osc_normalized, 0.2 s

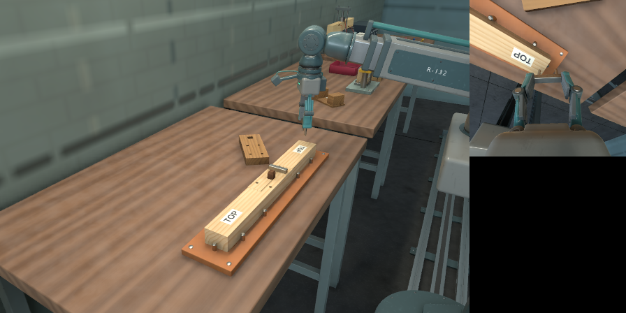R 522 113 124, 0 -1 -100, 54 -84 1, 49. Camera 182 1088 522, 46 -76 -46, -86 -51 0

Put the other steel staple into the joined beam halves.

[-0.013, 0.263, 0.021, 0.000, 0.002, 0.226, 0.17]
